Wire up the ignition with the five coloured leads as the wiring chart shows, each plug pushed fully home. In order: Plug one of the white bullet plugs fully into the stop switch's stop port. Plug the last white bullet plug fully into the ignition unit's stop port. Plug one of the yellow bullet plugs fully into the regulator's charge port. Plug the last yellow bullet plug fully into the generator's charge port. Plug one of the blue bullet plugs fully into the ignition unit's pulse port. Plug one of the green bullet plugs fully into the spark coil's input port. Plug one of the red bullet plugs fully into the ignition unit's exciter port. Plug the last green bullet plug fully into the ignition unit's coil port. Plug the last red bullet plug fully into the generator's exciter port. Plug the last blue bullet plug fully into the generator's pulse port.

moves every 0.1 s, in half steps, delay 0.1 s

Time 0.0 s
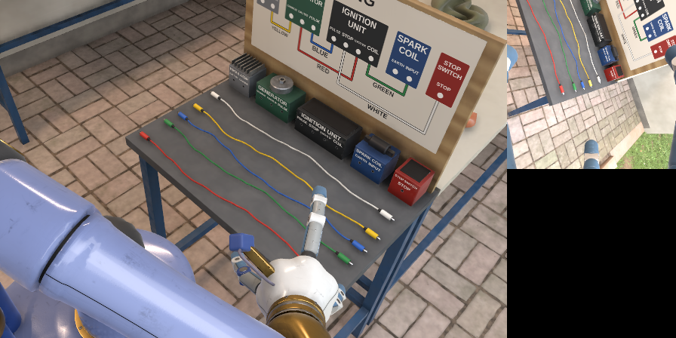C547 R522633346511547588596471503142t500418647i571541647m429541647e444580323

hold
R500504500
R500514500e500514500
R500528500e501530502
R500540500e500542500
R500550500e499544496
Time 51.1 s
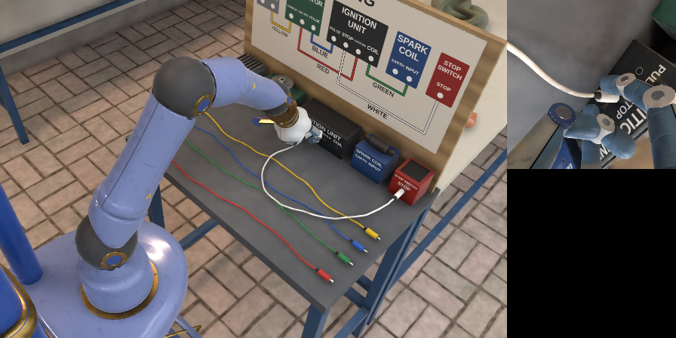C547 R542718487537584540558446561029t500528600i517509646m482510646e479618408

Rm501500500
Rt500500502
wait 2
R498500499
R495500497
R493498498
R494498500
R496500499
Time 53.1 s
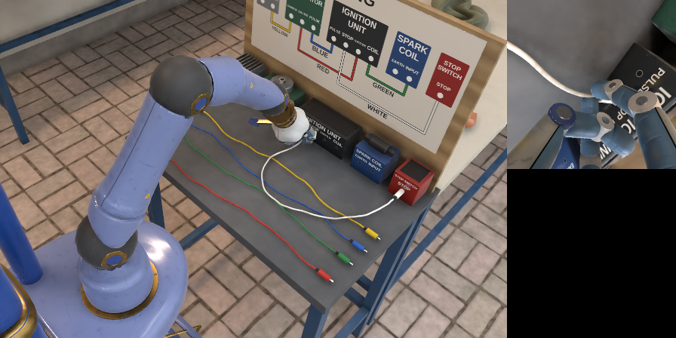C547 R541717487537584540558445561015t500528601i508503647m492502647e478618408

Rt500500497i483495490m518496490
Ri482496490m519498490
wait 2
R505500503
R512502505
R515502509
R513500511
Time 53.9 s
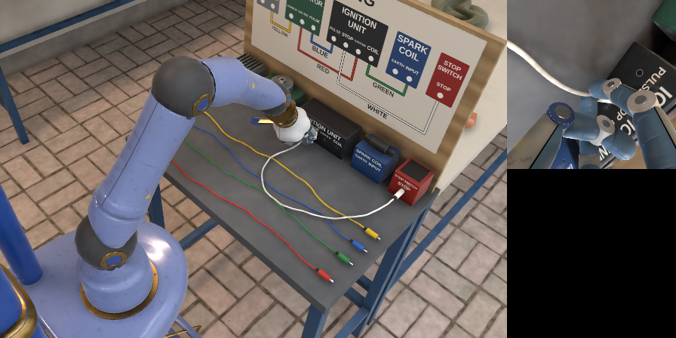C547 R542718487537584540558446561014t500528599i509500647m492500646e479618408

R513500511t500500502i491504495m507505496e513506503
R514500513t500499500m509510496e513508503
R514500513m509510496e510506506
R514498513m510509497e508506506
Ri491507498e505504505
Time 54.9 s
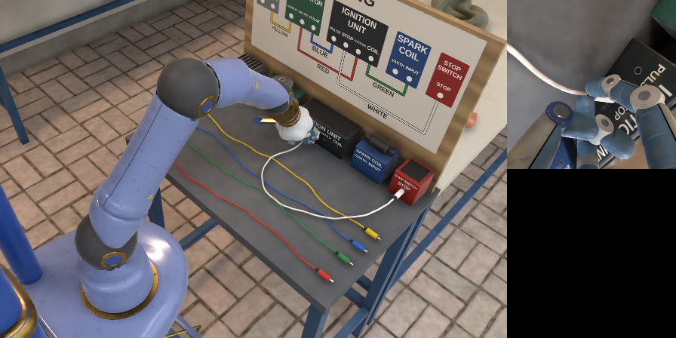C547 R543718488537584539558446561014t500527600i511499644m494499644e480619408

Rt500501502m505507499
Rt500501500m507507498
Rt500500499i491502495m510505496
Rm513505495
Ri508504500m497509499
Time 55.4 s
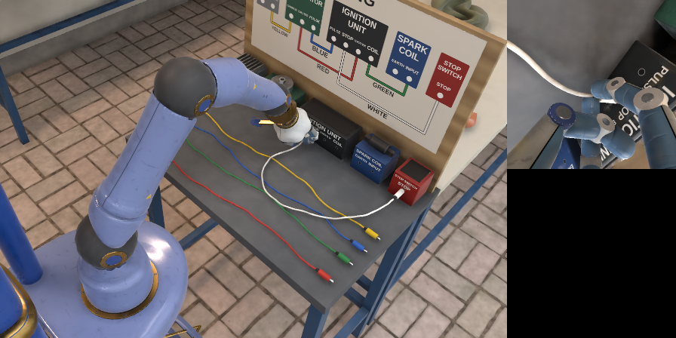C547 R542718487537584539558446561015t500528600i511503644m493503645e480618408

Rt500500501i507504499m495508500
Ri507504499m494507500
Rt500501502i507504500m492504499
Rt500501502i502501501m489502500
Ri499501502m494500502
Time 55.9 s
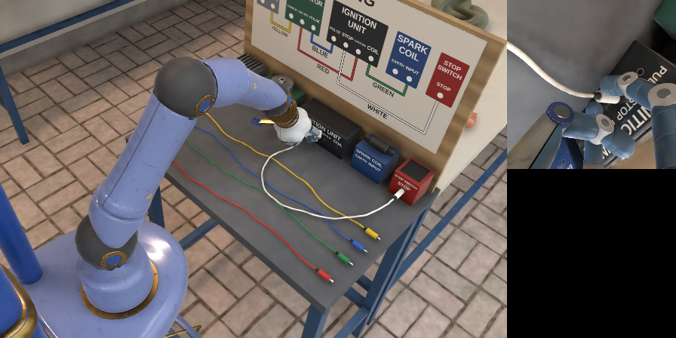C547 R542718487537584540558446561030t500528601i520508644m485510643e480618408

Rt500500501i497501502m498499503
Ri497501502
Rm502499501
hold
hold
R498500501
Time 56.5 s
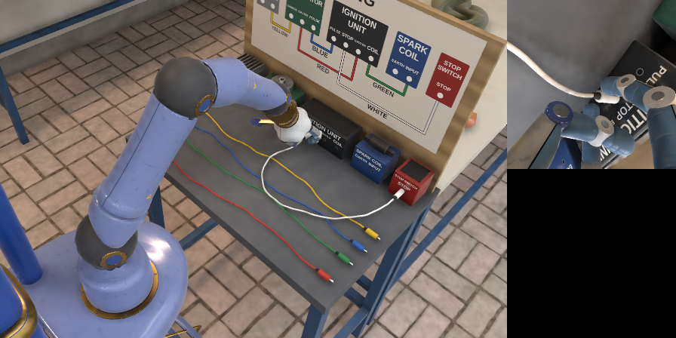C547 R542718487537584540558446561029t500528602i517509646m483510647e480618408

hold
R496500501
R496500501
hold
R500500500
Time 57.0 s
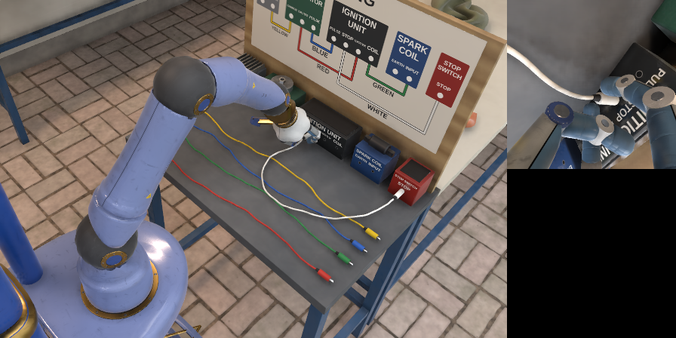C547 R541718487537584540558445561029t500528602i517509646m483510647e479618408

hold
hold
Ri487493495m512493496
Ri485492492m515491492
Ri485492491m515491491
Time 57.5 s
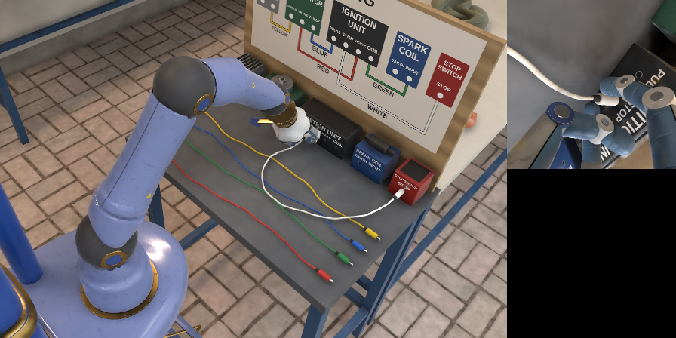C547 R541718487537584540558446561025t500528602i514508646m486508646e479618408

Ri485493490m515493490
Ri485494490m516496490
Ri485495490m516497490
Rt500500498
hold
Ri485496491
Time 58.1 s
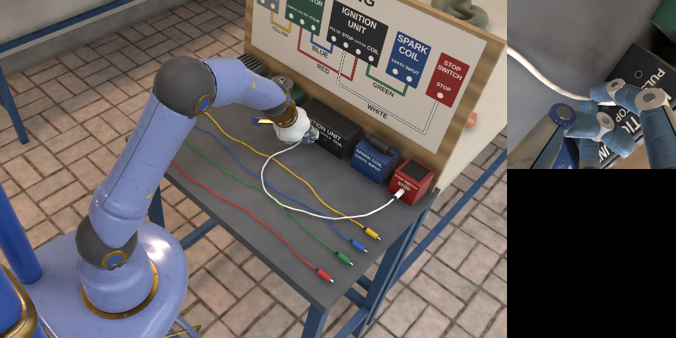C547 R542718488537584540558445561015t500528601i508503642m492502642e479618408

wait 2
R507498502
R514498505
R515498509
R511500512t500500502
R511500512i486502494m515503493
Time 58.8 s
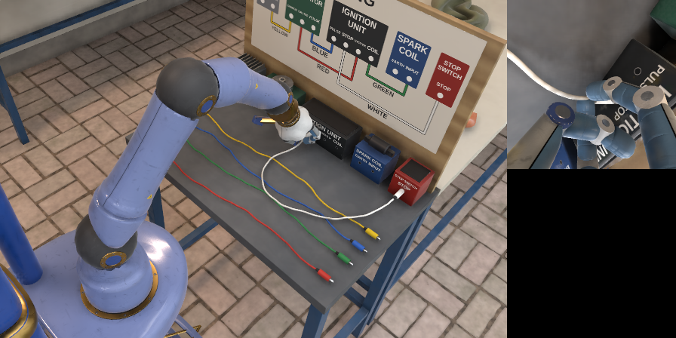C547 R543718488537584540558446561015t500528601i509497640m492496640e481619409

R513500511t500500499i488504496m514505494
R511500512
R509500510
R508500508i489505497m514506495
hold
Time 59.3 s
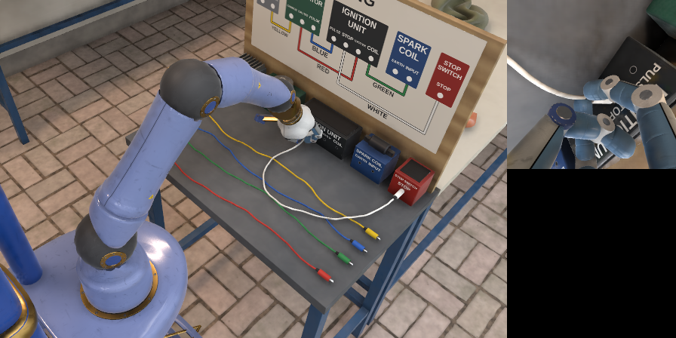C547 R544718490537584539558446561016t500528600i509495639m492495639e482620409

hold
R503502503
R500502500
R498502499
R497500497
R498500499
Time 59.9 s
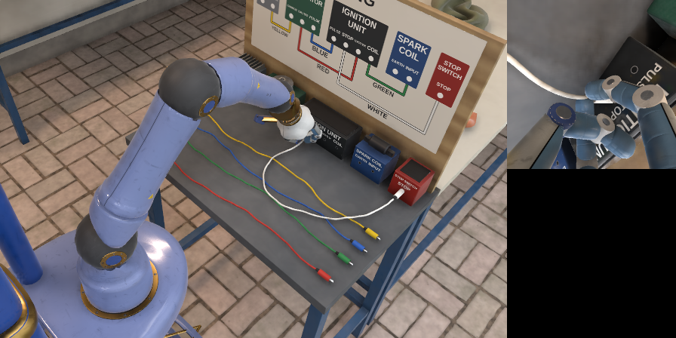C547 R544718489537584540558445561015t500528600i509497640m492497640e481620409

hold
hold
Ri506504501m493504502
Ri507504499m493504499
Rt500500501i507504499m493504499
Ri507504499m492505500
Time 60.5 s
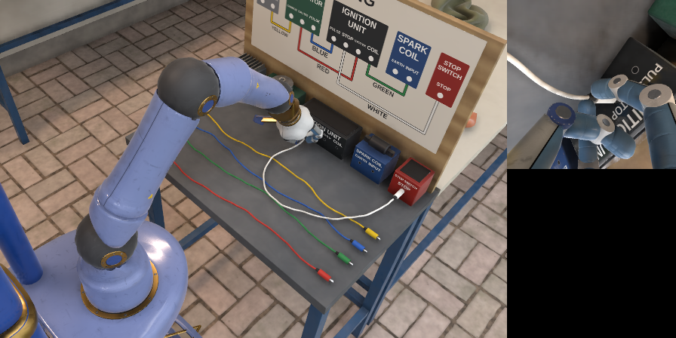C547 R544718489537584540558445561022t500528600i515503640m487502640e481619409

Rt500500502i506506503m493506504
Ri501504504m498505504
Ri497502503m502503503
R499500498t500500498i497501503m502502503
Ri499502502
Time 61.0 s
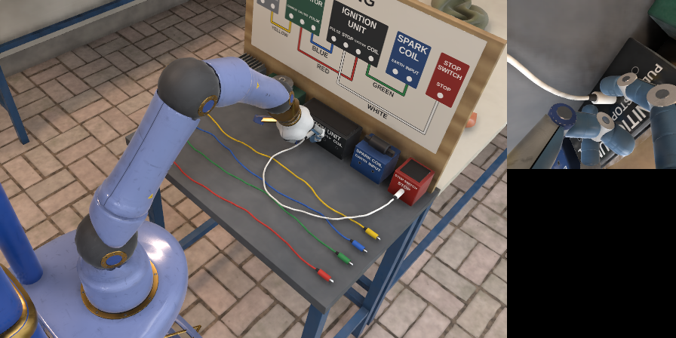C547 R544718489537584540558445561029t500528602i517508644m483509645e481619409

R500500500i500502502
hold
Rm501500500
R499496498t500489512i501501492m499501492
R495480495t500463529i504502489m496502489
R487462491t500454528i504502490
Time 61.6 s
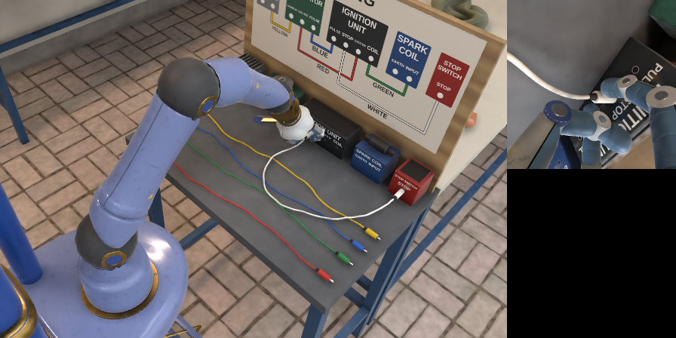C547 R543716488537584540558446561020t500514615i517510639m483510639e480619408

R480456493500488500500t500465518i502501493m498501493
R473462499498476501500t500482506
R461478510498468501500
R448492522498464501500
R444500529499464502500
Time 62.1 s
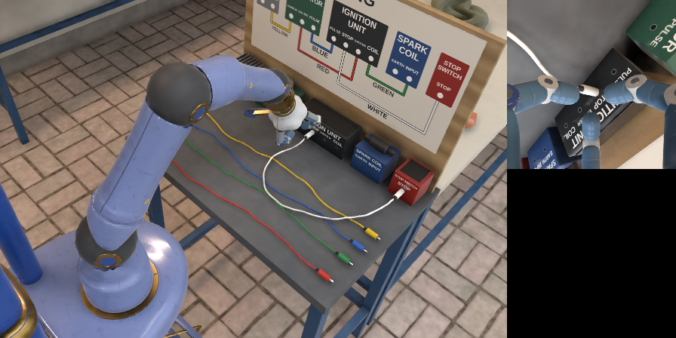C547 R535708489530584545546446571027t500478633i519511632m481510632e478616401

R444502529499464502500e526510481
R445502529501462502500
R445502529500462500500
R444502529498462501500
R444504529499464502500
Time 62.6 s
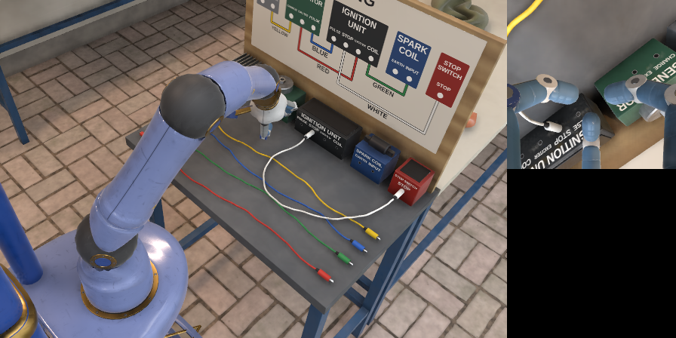C547 R519709497513585551519447582028t500478633i519511632m481510632e484618397

R445502529499464502500
R444502529498462501500
R444502531500462500500
R444502531501464502500
R444500529499464502500
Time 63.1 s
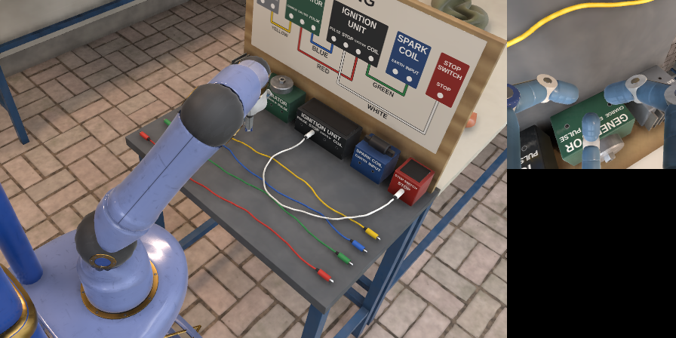C547 R502709505493585552488448585028t500478633i519511632m481510632e492624398

R444500529498464501500
R444502531500462500500
R446502531500464500500
R446502531498464501500
R444504531498464501500
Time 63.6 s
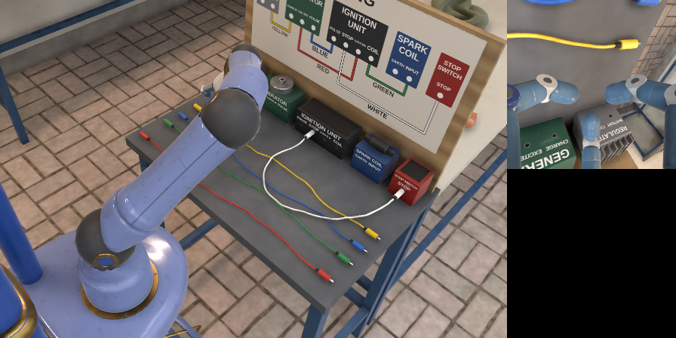C547 R486709513477586545460449576028t500478633i519511632m481510632e499631406

R444508531500462500500
R447512528500464500500
R460522521499468498500e518540539
R476530512499474498500
R489520505500486500500
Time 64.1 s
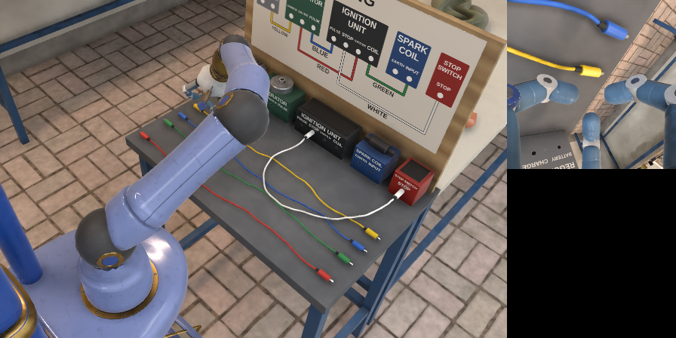C547 R475713518465587536439450562028t500478633i519511632m481510632e502639415

R496506501
R500500500500500500500
hold
hold
Rt500507503
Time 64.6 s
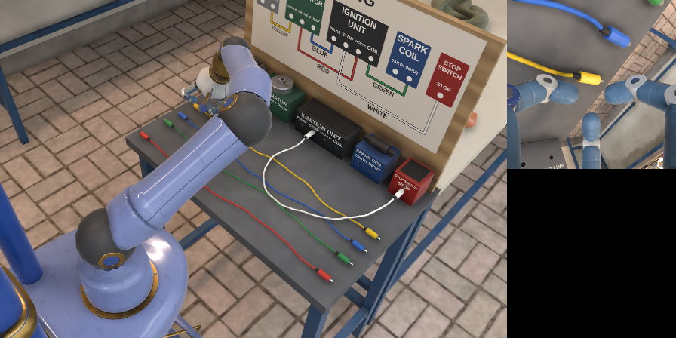C547 R474715519464587535437450560028t500478633i519511632m481510632e504642418

Rt500508506
Rt500515498
Rt500520489
Rt500520488
Rt500518486
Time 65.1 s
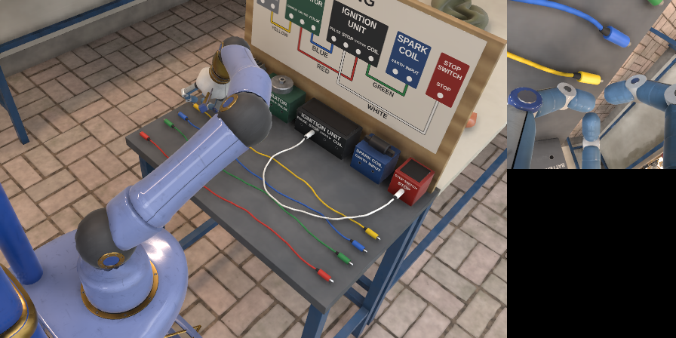C547 R474715519464587535437450560014t500499629i519511632m481510632e504642418

Rt500517484
Rt500515483
Rt500513484
Rt500510488
hold
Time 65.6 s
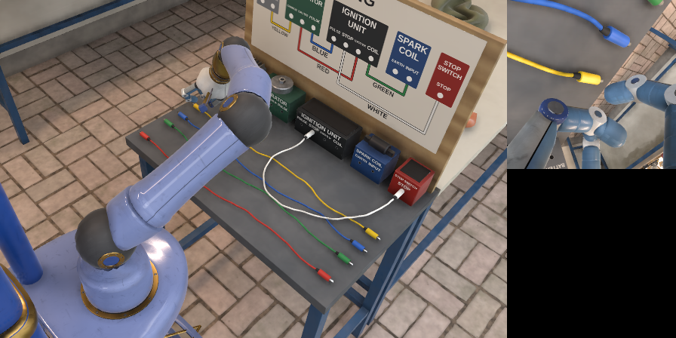C547 R474715519464587535437450560029t500524605i519511632m481510632e504642418

hold
R499514498t500501500
R499530498t500500501
R500538500
R498538499t500500501
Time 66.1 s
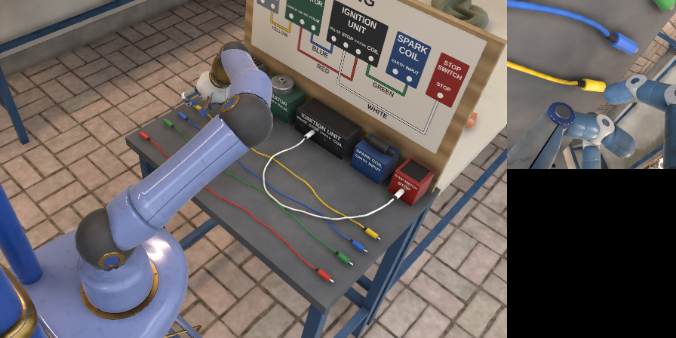C547 R474719518464587535437450560032t500528601i519511632m481510632e504643418

R498530499t500500501
R500520500
R500510500
hold
hold
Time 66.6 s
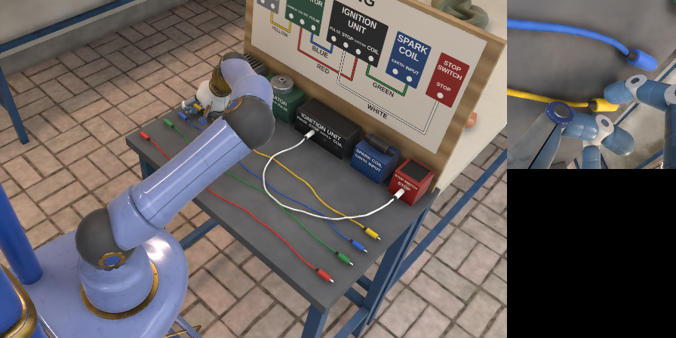C547 R474725518464587535437450560032t500528602i519511632m481510632e505646419

hold
Ri493496502m507496502
Ri491495499m509495499
Ri491495497m510495497
Ri489494494m511494494
Ri489495494m511494493
Rt500500499
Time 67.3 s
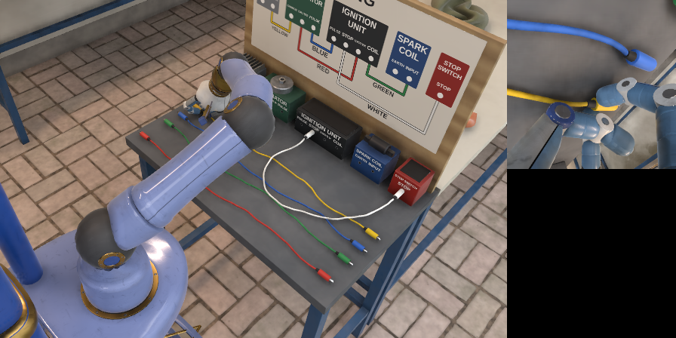C547 R473725518464587535437450560021t500528602i513506632m488506633e505646419

Rm511497493
hold
hold
R502492499500504500500t500500501
R502484499500510500500
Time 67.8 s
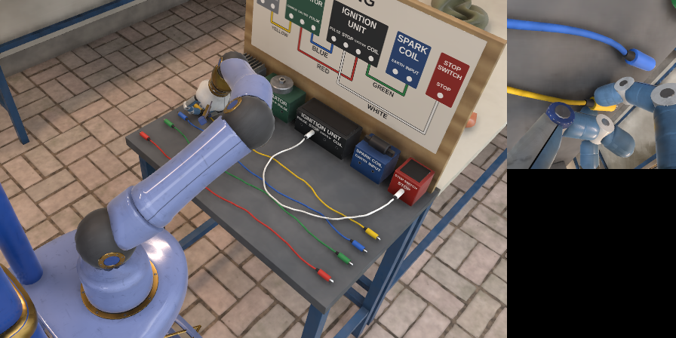C547 R473725518464587535437450560020t500528601i512504633m488504632e505646419

R499478498500522500500
R500480500500532500500
R502482499500536500500
R502482501500538500500
R505482503500538500500
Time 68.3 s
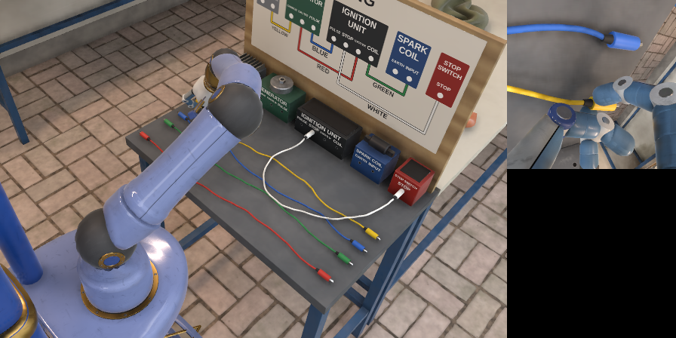C547 R474720519474587542454450574020t500528602i512503632m488504632e499637417

R507484504500538500500
R510488506500538500500
R510492506500538500500
R512494507502538499500
R512496507502536499500
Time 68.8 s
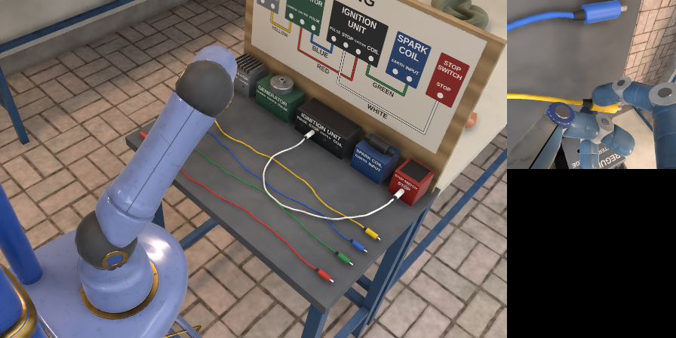C547 R477717520490587549483450585019t500528602i512503632m488503632e487626417

R513498509500536500500
R513498509499538498500
R513498509499538498500
R511498510500538500500
R513500509500538500500
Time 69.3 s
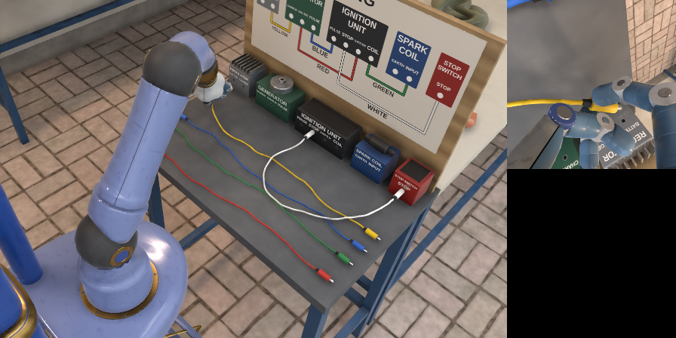C547 R481717523507587549513450586019t500528602i512503632m488503632e473621422

R513502509499538498500
R511502510499538498500
R511502512499538498500
R511502512500538500500
R511504510500538500500
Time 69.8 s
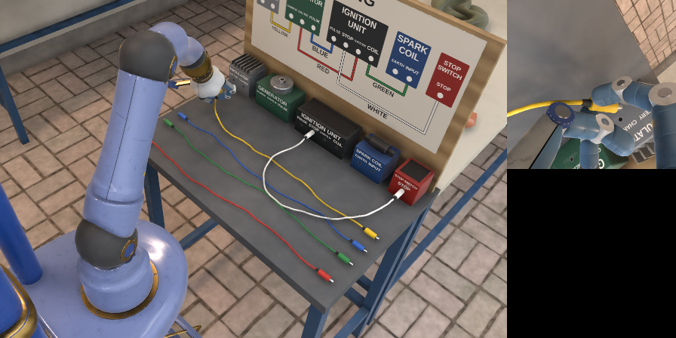C547 R484718526524587543542451576019t500528602i512502632m488504632e462621429

R513506509499536498500e480512528
R514506513501532498500
R519510518
R522512521500506500500
R516510514
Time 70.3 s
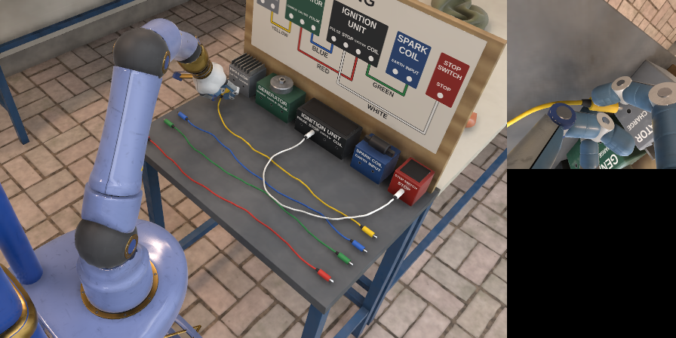C547 R489720529534587536559450563019t500528602i512502632m488504632e458624436

hold
R500498500
hold
hold
R509500502500508500500
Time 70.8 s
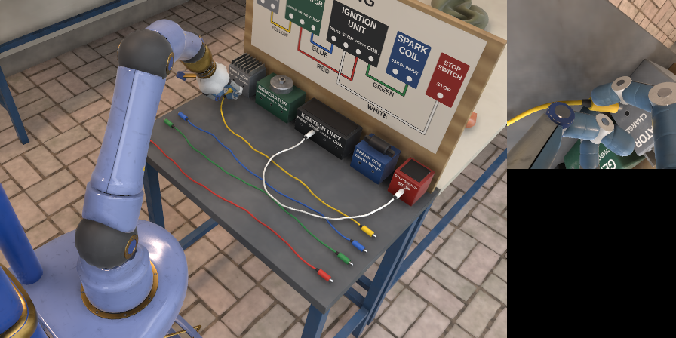C547 R490721531534587536560451563019t500528602i512502632m488504632e459626438

R517502504498514501500
R520502505496516501500
R520500507498514501500
R517500510
R513500509500504500500
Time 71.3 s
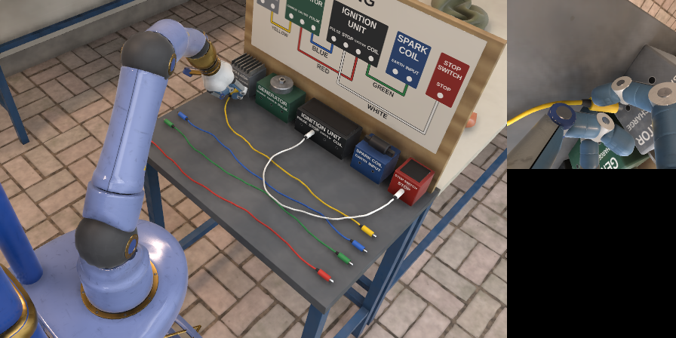C547 R495721532537588531567452557019t500528602i512502632m488504632e460629441

R510500508
R508500506
R505498505
R503498503
R503496503503500497500
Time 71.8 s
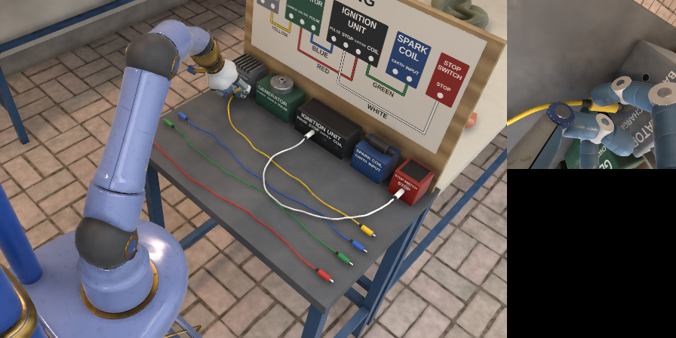C547 R497721534537588530568452556019t500528602i512502632m488503632e461631443

R501492502507500494500
R501490502508500492500
R503490503506500492500
R501494502503500495500
hold
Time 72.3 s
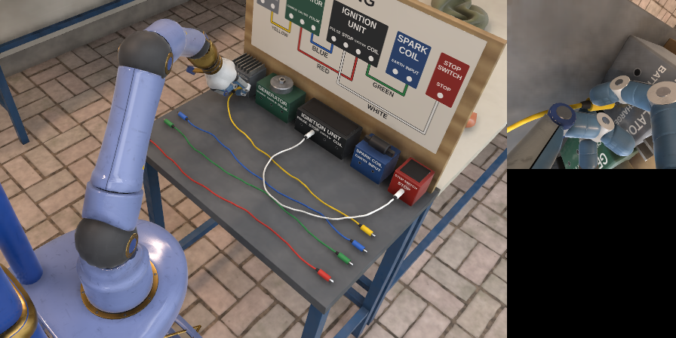C547 R497720534542584534565446553019t500528602i512501632m488502631e458629442

hold
R503500503
R507502504
R508502506
R508500506
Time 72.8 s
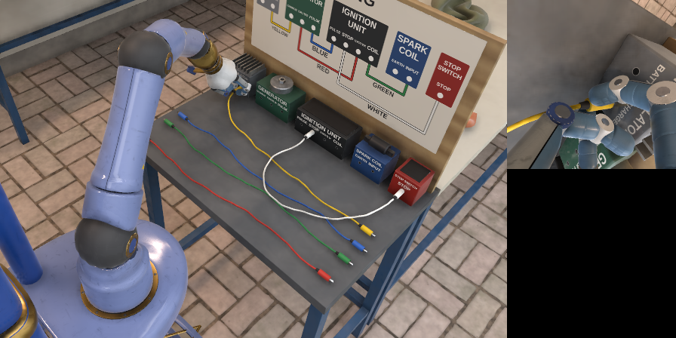C547 R498720535542584534565446553019t500528602i511500631m488502631e458629442

hold
hold
R500500500
R499500498
R499500498
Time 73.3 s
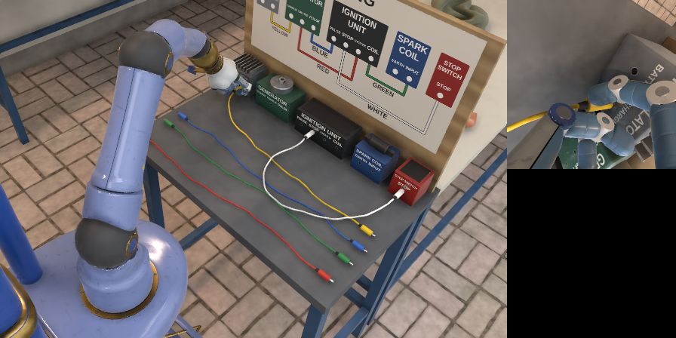C547 R498720535542584534565445553019t500528602i511499631m488501631e458630442

hold
hold
Ri511507505m490506504
Ri511512508m488511508
Ri510515508m489513508
Ri500505504m501503504
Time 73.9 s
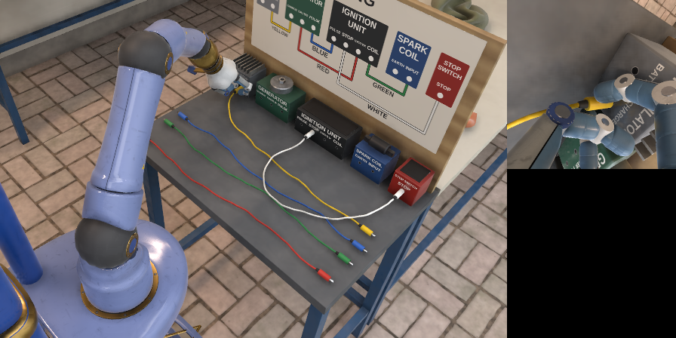C547 R498720535542584535565445553028t500528602i518506635m482507635e458629442

Rt500500498i493497502m507497502
Ri493495502m507495502
Ri493495501m505496502
Ri497498502m503498502
Ri500500503m501500503
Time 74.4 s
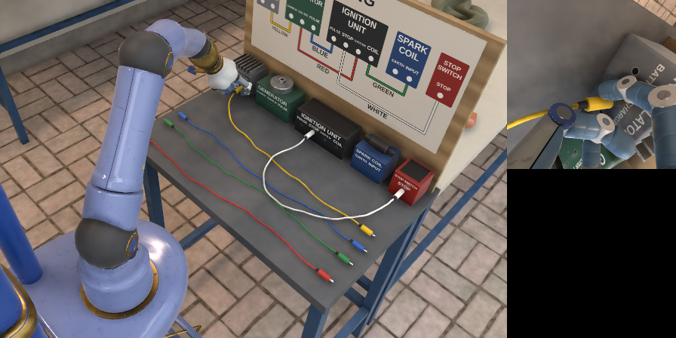C547 R498720535542584534565446553025t500528600i514508641m485508641e458629442

Rt500500501i500501504m499501504
Ri502502504m497502504
Rt500500502i503502503
R498500499
R491498490500494500500
R485494481500486500500
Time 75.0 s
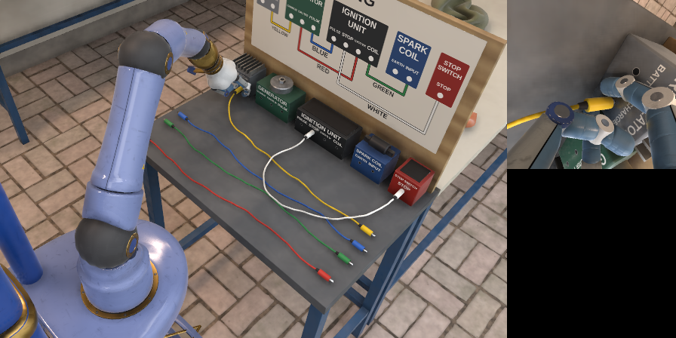C547 R498720535542584535564446554029t500528602i517509647m483510646e458629442

R484490477500482500500
R486490479500484500500
R492494486m501500500
hold
R500500500500498500500
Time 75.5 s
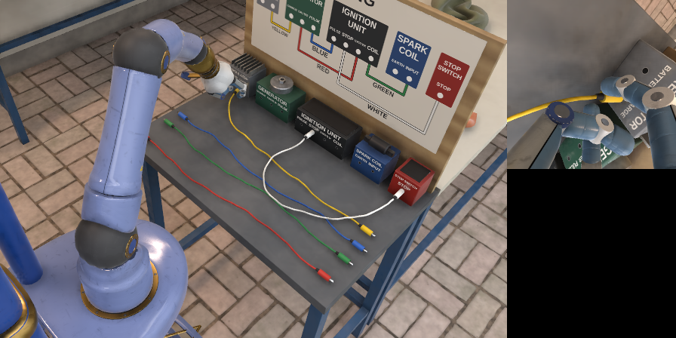C547 R494718530538584539558445560029t500528602i517510647m483510646e458624436

hold
R500500500500500500500
Ri492495500m507496501
Ri491495499m509495499
Ri490494498m510494498
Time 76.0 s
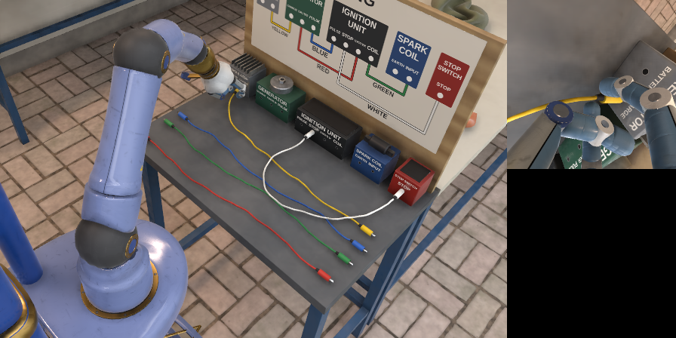C547 R494718530538584540557445561021t500528602i512506647m488507647e458624436

Ri492496497m508495497
Ri488494495m509494496
Ri486493493m513493493
Ri484494491m514493492
Rt500500498i483494490m516493490
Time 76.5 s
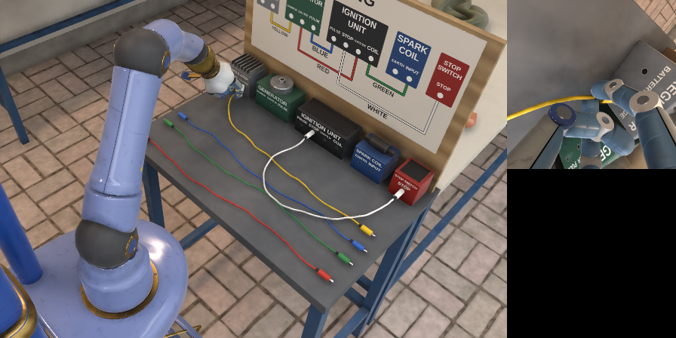C547 R495718530538584540557445561015t500528603i509503647m491503647e458624436

Rt500500497i482496490m517495490
Ri482497490m518496490
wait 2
R502496506
R507494513
R510494514
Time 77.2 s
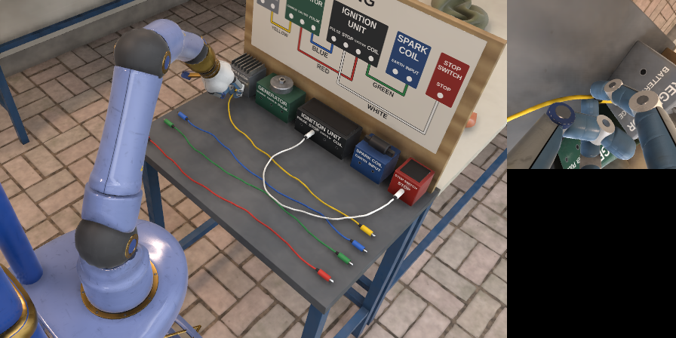C547 R495718531538584540557445561014t500528599i508502646m492502646e458625436

R511498512t500500503i494502498m506502498
R513500511t500500502i490505496m510506497
R515500511t500500499i487507495m513508496
R515498511i485506495m514507496
R515498511i483505495m515506496
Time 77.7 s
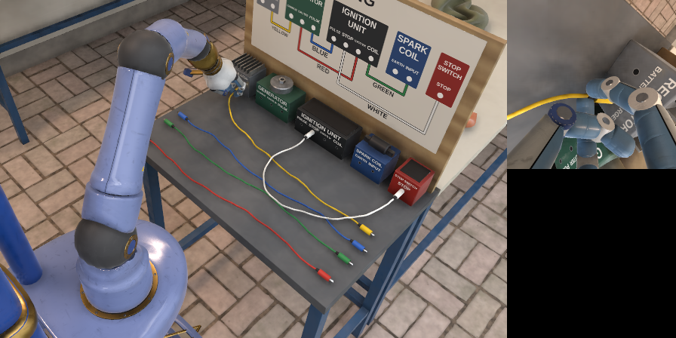C547 R496718533538584539557446561015t500528600i509498644m492498644e459626438

R510500508i482505494m516506495
hold
R505502503
R501500498
hold
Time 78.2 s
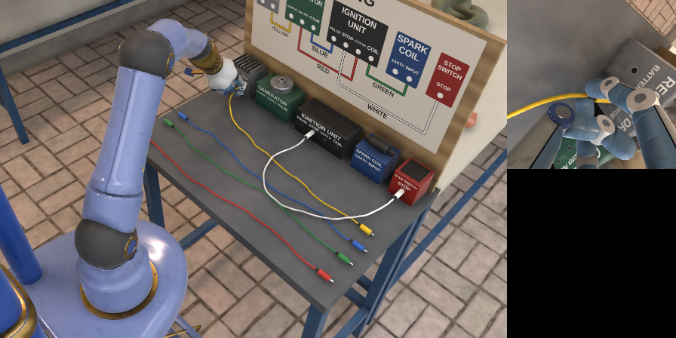C547 R496718533538584539557445561014t500528599i508498645m492497645e460626438

R504500501
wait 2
Ri502504499m493504500
Ri507504500
Ri507504500m493504500
Rt500500501i507504499m493505499
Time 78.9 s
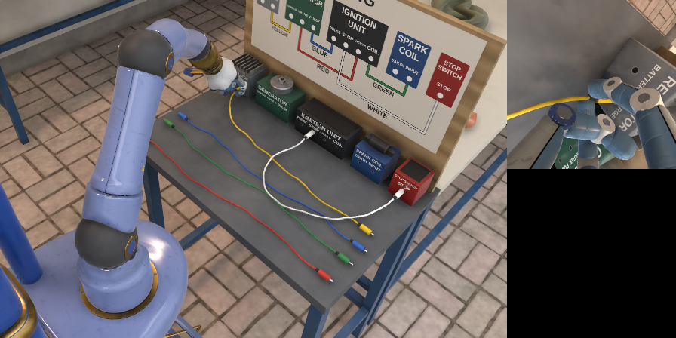C547 R496718533538584540557445561020t500528599i512501645m487501645e459626438

Ri507505499m494504500
Rt500500502i505505501m498504501
Rt500500502i501504502m501503502
Rt500500502i498503503m502503502
Ri498502501
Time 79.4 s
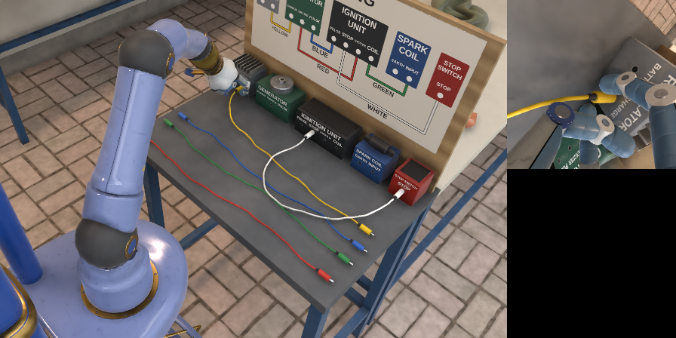C547 R497718533538584540557445561030t500528601i519507645m482507646e459626438

hold
Rm501501500
Ri499500500
R499496498t500489512i495498491m504498490
R495480495t500463527i500501487m498501488
R492462486500502500500t500457526i505503490m494503490
